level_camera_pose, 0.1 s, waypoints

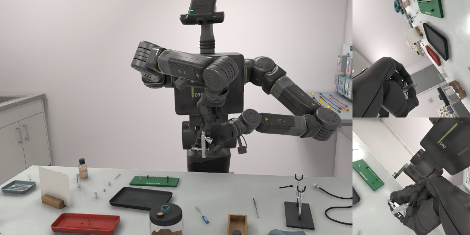R 76 281 942, -3 100 6, -13 -6 99, 4, tips 18 33 106, 18 61 108, 6 43 74, -10 40 66, -21 39 60. L 65 350 930, -37 24 -90, 92 0 -38, 0, tips 18 -35 106, 19 -55 108, 7 -45 62, -10 -43 56, -22 -42 51. Base. Camera 502, -1 24 97, 100 4 0
R519570485497600506487494599004t500500500i500500500m500500500r500500500l500500500 L516588482463524410592500462000t500500500i500500500m500500500r500500500l500500500 B500500500

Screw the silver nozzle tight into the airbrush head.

R519570485499600504487496599000t500505500i501495500r500500499 L516588483463524410592500462000t502480488i505520485m500500499l501500499
